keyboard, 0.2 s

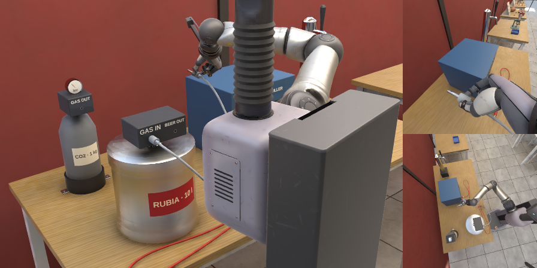R -26 389 1328, -62 71 34, 71 33 62, 4, tips 13 28 104, 13 52 105, 6 38 53, -9 36 47. Base. Camera 749, -2 41 91, 100 4 0

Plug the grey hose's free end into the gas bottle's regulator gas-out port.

> a39 r5 s14 k1 e1 j2 x4
